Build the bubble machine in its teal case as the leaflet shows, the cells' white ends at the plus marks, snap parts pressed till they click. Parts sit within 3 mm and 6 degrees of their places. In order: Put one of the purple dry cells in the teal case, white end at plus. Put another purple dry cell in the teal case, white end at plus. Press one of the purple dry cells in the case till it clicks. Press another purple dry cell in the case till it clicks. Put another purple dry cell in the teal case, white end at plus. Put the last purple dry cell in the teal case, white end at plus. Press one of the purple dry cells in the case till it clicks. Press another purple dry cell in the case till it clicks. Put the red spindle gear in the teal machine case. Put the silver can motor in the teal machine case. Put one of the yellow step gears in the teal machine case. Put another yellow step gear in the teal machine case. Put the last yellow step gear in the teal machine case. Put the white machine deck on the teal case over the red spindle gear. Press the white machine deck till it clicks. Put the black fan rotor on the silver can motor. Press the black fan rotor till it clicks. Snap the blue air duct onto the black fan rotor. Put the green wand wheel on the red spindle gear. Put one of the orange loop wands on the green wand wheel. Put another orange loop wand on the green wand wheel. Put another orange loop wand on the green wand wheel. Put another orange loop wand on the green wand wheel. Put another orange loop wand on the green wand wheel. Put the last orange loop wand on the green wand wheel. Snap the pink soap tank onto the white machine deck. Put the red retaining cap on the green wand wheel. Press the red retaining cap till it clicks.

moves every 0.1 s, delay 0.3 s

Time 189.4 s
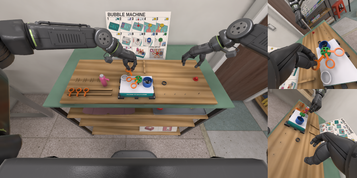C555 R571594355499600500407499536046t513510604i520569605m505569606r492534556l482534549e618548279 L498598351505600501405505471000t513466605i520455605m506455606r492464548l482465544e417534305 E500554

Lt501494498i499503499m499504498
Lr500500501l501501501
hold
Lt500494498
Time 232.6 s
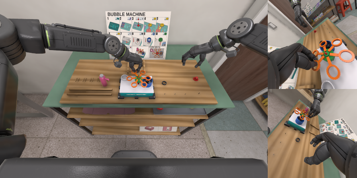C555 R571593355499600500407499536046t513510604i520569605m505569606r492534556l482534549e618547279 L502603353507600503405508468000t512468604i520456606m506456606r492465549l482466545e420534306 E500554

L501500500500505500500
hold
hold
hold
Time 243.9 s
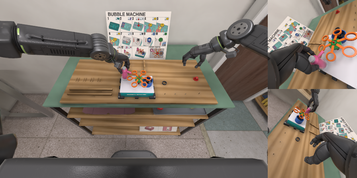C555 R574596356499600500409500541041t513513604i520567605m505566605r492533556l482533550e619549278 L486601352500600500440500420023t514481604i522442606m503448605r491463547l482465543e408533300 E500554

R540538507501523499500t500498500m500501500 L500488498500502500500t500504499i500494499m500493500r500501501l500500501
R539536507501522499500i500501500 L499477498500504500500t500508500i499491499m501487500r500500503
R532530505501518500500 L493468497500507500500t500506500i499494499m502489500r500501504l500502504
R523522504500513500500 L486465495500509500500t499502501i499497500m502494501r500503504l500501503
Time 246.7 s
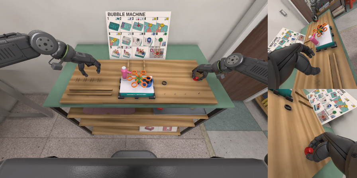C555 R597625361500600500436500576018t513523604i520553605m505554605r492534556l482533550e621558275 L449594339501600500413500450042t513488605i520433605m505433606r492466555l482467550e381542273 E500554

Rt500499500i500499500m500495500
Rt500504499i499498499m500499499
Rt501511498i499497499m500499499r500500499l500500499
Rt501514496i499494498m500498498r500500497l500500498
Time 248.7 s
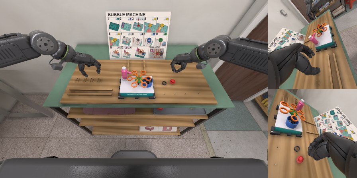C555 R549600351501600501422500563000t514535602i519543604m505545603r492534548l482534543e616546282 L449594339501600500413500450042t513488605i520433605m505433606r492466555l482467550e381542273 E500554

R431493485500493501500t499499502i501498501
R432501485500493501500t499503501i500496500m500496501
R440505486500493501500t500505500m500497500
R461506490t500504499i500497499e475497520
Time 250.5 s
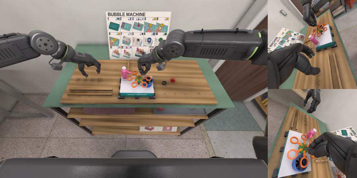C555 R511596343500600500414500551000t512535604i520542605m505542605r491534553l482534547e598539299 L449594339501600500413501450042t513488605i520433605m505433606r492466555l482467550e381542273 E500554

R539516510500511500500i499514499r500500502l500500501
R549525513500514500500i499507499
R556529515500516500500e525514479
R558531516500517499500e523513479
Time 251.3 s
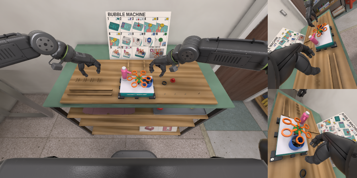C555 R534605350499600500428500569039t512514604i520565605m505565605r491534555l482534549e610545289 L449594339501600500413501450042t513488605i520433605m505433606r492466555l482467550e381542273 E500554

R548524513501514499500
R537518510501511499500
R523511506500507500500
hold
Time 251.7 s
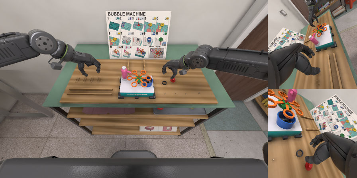C555 R552614356500600500443500582039t512514604i520565605m505565605r491534555l482534549e615549284 L449593339501600500413501450042t513488605i520433605m505433606r492466555l482467550e381541273 E500554

hold
hold
hold
hold
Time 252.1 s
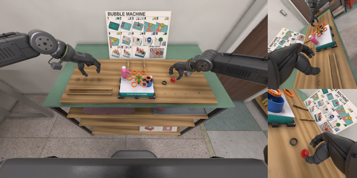C555 R560618358499600500449500586039t512514604i520565605m505565605r491534555l482534549e616551282 L449593339501600500413501450042t513488605i520433605m505433606r492466555l482467550e381541273 E500554

hold
R499507499t500504500i500496500m500496500l501499501
R499515499t500505500i500495500m500495500
R499519499t500505500i500495500m500495500e496504506
R500517499t500504500i500495500m500495500
R500511498t500503500i500495500m500495500
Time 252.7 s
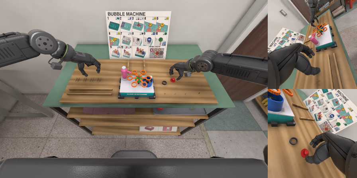C555 R560620358500600499450500586033t512517604i520562605m505562605r491534556l482533550e616551283 L449593339501600500413500450042t513488605i520433605m505433606r492466555l482467550e381541273 E500554

Rt500503500i500495500m500495500
Rt500503500i500495500m500495500
Rt500504500i500495500m500495500
Rt500504500i500495500m500495500
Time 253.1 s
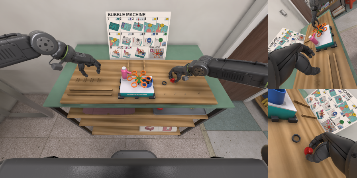C555 R560625358500600500450500586024t513520604i520557605m505557605r491534556l482533550e615553284 L449594339501600500413500450042t513488605i520433605m505433606r492466555l482467550e381542273 E500554

Rt500499500i500495500m500499500
Ri500495500m500500499
Ri500494500
Rt500503499i499499499m500498499
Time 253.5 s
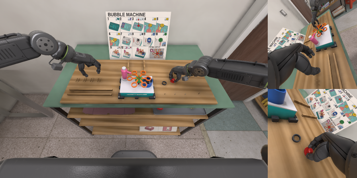C555 R560625358500600500449500586016t513523605i520550606m505553606r491534556l482533550e615553284 L449594339501600500413500450042t513488605i520433605m505433606r492466555l482467550e381542273 E500554

R499498499t501508498i499498498m500496499r500500499l500500499
R497490498t501512498i499497498m500495499r500500497l500500498
R491479497500498500500t501511498i499494498m500496499
R479468493501493500500t501508498i499494498m500498499l501500498
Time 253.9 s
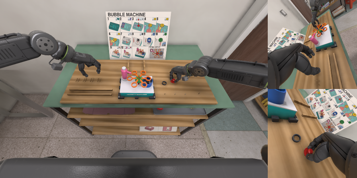C555 R560626358500600500450500586015t512522604i520549606m505551604r491534556l482533550e615553284 L449594339501600500413500450042t513488605i520433605m505433606r492466555l482467550e381542273 E500554

R465461489500489500500t501507498r500500498l501501498
R454457486500485500500r500500498
R447457484500484500500t501509498r500500498l500500498e486481516
R444458483500483500500t501510497i498493497m500498499r500500498l500500498e483479518
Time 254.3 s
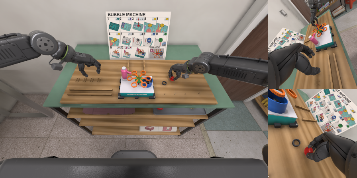C555 R554617356500600500445500583013t513524604i521550606m505549604r492534553l482533547e615550284 L449594339501600500413500450042t513488605i520433605m505433606r492466555l482467550e381542273 E500554

R442460482500483500500t501511497m500497499r500500498e480479520
R440464481500483500500i498492498r500500498l500501498e475481523
R438470481500483500500r500501498e472484525
R436482481500484500500e467488528
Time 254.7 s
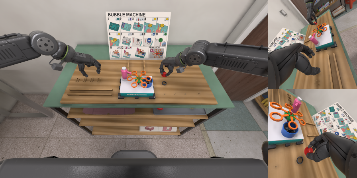C555 R536603351500600500430500572013t513524604i520550606m505549604r492534550l482534545e610544289 L449594339501600500413500450042t513488605i520433605m505433606r492466555l482467550e381542273 E500554

R438493481499484500500t501509498i499493497m500498499r500501499l500501499e464494529
R448502484499487501500t501510497i499492497m500497499r500501499e468499525
R462507487500490501500t501511497
R479506492r500501499
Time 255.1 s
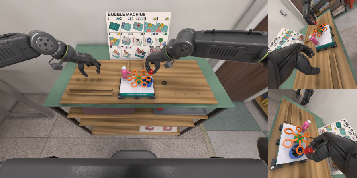C555 R516596345501600500418500557013t513524604i520550606m505549604r492534548l482535543e600539298 L449594339501600500413500450042t513488605i520433605m505433606r492466555l482467550e381542273 E500554

Rt501509498i498493498m500498499
Rt501507498i498494498m500499499
hold
R500499499
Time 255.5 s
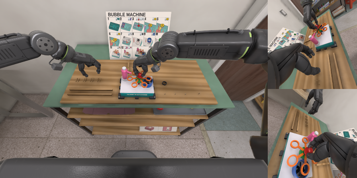C555 R506598342500600500413500550013t513524604i521550606m506549604r492536547l482535543e594539302 L449594339501600500413501450042t513488605i520433605m505433606r492466555l482467550e381542273 E500554

hold
hold
hold
hold
hold
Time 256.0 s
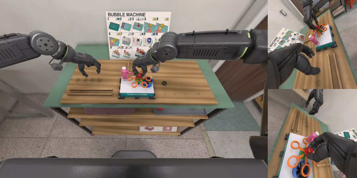C555 R506598342500600500413500550013t513524604i520550606m506549604r492536547l482535543e594539302 L449594339501600500413501450042t513488605i520433605m505433606r492466555l482467550e381542273 E500554

hold
R500501500
R500503500
R500504500
R501505499
R501505499
R501506499
hold
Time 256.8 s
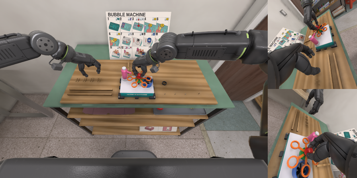C555 R506599342500600500413500550013t513524604i520550606m506549604r492536547l482535543e594540302 L449594339501600500413501450042t513488605i520433605m505433606r492466555l482467550e381542273 E500554

hold
hold
hold
hold
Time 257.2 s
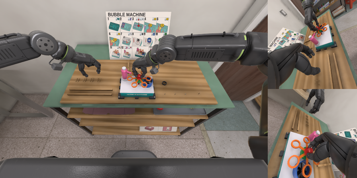C555 R506601342500600500413500550013t513524604i520550606m506549604r492536547l482535543e594541303 L449594339501600500413501450042t513488605i520433605m505433606r492466555l482467550e381542273 E500554

hold
R501500499
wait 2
R501500498
Ri499495498m499500500r500500501l500500501
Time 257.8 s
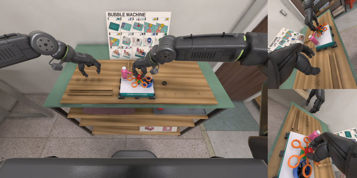C555 R506601342500600500413500550013t513524604i520550606m506549604r492536547l482535543e594541303 L449594339501600500413501450042t513488605i520433605m505433606r492466555l482467550e381542273 E500554

R501501498t500503500i500500499m500503501l501499503
Rt500498500i500506499m500507501r500499505l501498505
Rt500496501i500507500m500508501r500498507l501498505
Ri499507500
Ri500504500r500500504l500499502
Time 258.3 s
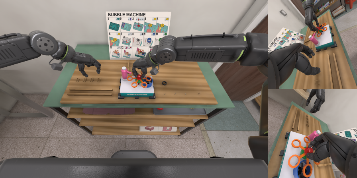C555 R506601342500600500413500550015t513524604i520552605m505552605r492535549l482534546e594541303 L449594339501600500413501450042t513488605i520433605m505433606r492466555l482467550e381542273 E500554

R501495499t500499500i500501500
R501487498r500500501l500500501
R502483498
hold
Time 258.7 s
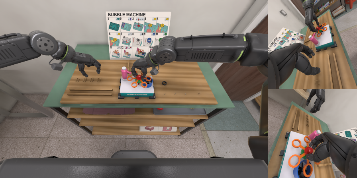C555 R506601342500600500413500550025t513520605i520558605m505558605r492534555l482532549e594541303 L449594339501600500413501450042t513488605i520433605m505433606r492466555l482467550e381542273 E500554

R501493498
hold
hold
hold
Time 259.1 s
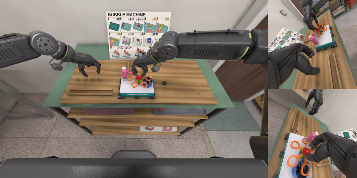C555 R506597342500600500413500550025t513520605i520558605m505558605r492534556l482533550e595540302 L449594339501600500413501450042t513488605i520433605m505433606r492466555l482467550e381542273 E500554

Rt500506500i500495500m500495500
hold
Ri500494500m500495500
Rt500505500i500494500m500495500
Rt500505500i500494500m500495500
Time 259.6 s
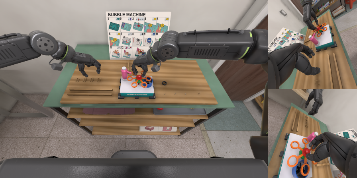C555 R506597342500600500413500550020t513523605i520556606m505555605r492534556l482533550e595539302 L449594339501600500413501450042t513488605i520433605m505433606r492466555l482467550e381542273 E500554

Rt500505500i500494500m500495500
Rt500505500i500494500m500495500
Rt500505500i500494500m500495500
Rt500505500m500495500
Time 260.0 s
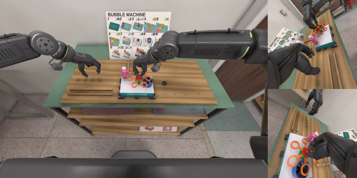C555 R506597342500600500413500550006t513530605i520548606m505548605r492534556l482533550e595539302 L449594339501600500413501450042t513488605i520433605m505433606r492466555l482467550e381542273 E500554

Rt500505499i499496499m500497499
R500502499t501514494i498492497m500493496r500500498l500501499
R500507499t502519492i497491496m499491495l500500498
R501511499t502514494i498493497m499493497r500500497l501500498
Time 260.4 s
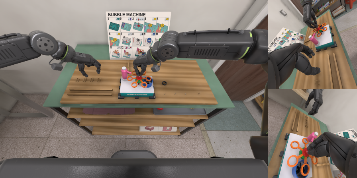C555 R506597342500600500413500550000t513535605i520543606m505543606r492534556l482533550e595539302 L449594339501600500413501450042t513488605i520433605m505433606r492466555l482467550e381542273 E500554

R501512499t501506498i498496498m500498499l501500498
R501514499m501498499r500500498l501500498
Rr500500498l500500498
R501510500m500498500r500501499l500501499
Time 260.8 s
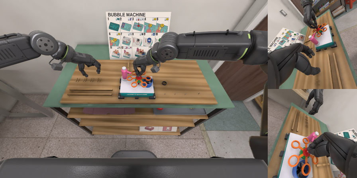C555 R506598342500600501413499550000t512537604i520541605m505541604r492534553l483533548e595540303 L449594339501600500413501450042t513488605i520433605m505433606r492466555l482467550e381542273 E500554

R501505501
R501502501l500500501
R501502500
Rr499500501
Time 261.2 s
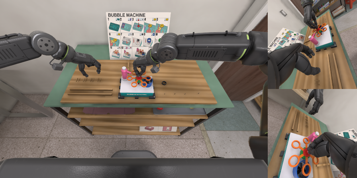C555 R506598343500600501413499550000t512536604i520541605m505541604r492534551l483533546e594541303 L449594340501600500413501450042t513488605i520433605m505433606r492466555l482467550e381542274 E500554

hold
hold
hold
R505494499m500499500e503496497 Lt500503500i500498500m500497500
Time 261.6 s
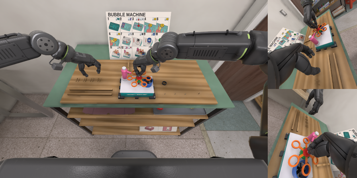C555 R506598342500600501413500550000t512536604i520541605m505541604r491534552l482533547e594540302 L449594339501600500413501450042t513488605i520433605m505433606r492466555l482467550e381542273 E500554

R512487498t501499500i501503501m500506501r500500501l500500501e507492493 Lt500504500i500496500m500496500
R528482497t500483501i502517502m501518501r500500502
R545482496t500473500i501529501m501525500l500499502 Li500498500
R559486495t500475500i499524500m500523500r500500502l500500501
R567491495i498514498l500500501
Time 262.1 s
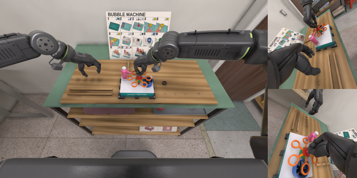C555 R508596342500600500413500550000t513536604i520544606m505544605r491534553l482533548e597538300 L449594339501600500413501450048t513491605i520430605m505430606r492466555l482467550e381542272 E500554

R571495495499499500500l500500501e541511457
R571499495e537512456
R570503494e532514457
R566506494e527514459
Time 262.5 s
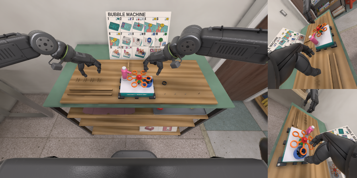C555 R527591341500600501413499550048t513509605i520570606m506570605r491534555l482533549e611541288 L449594339501600500413501450050t513492605i520429605m505429606r492466555l482467550e381542273 E500554

R555507495l501500500
R541506497
R524504498
R511502499500500499500
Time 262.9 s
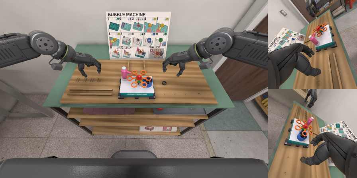C555 R547592340499600500413499549050t513508605i520571605m506571605r491534555l482533550e619544277 L449594339501600500413501450050t513492605i520429605m505429606r492466555l482467550e381542273 E500554

hold
hold
hold
hold
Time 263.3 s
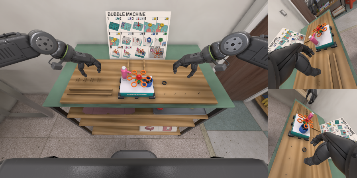C555 R557594340499600500413500549050t513508605i520571605m506571605r491534555l482533550e623546271 L449593339501600500413500450050t513492605i520429605m505429606r492466555l482467550e381542273 E500554

hold
hold
hold
hold
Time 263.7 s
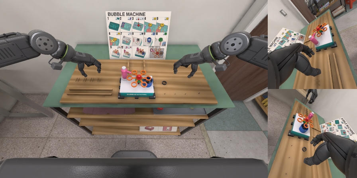C555 R557594340500600500413500549050t513508605i520571605m506571605r491534555l482533550e623546271 L449593339501600500413500450050t513492605i520429605m505429606r492466555l482467550e381542273 E500554

R499499499
hold
hold
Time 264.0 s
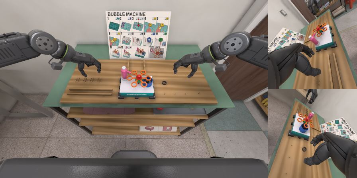C555 R557594340500600500413500549050t513508605i520571605m506571605r491534555l482533550e623546271 L449593339501600500413500450050t513492605i520429605m505429606r492466555l482467550e381542273 E500554

hold
hold
hold
hold
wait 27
done
